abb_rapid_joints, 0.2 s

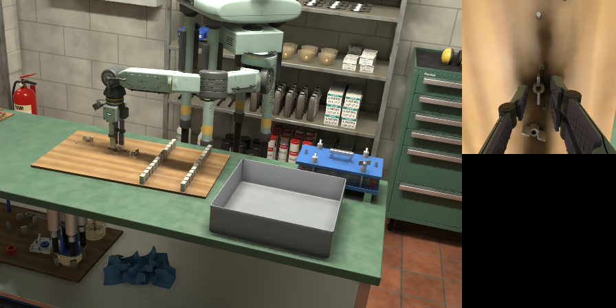R joints 48 101 96 93 79 84 -6, 184 -545 47, 0 0 -100, -72 70 0, 30. Torso joints 602. Base. Camera 1988 -1041 870, -80 43 -42, 45 89 7
MoveAbsJ [48.2,100.7,95.6,92.7,79.4,83.9,-5.7], vmax, fine, tool0;
g_MoveTo 29.5;
Set_torso [602.5];
Set_base [0.0,0.0,0.0];

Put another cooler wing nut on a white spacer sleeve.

MoveAbsJ [48.3,99.7,96.7,92.8,80.4,82.9,-6.5], vmax, fine, tool0;
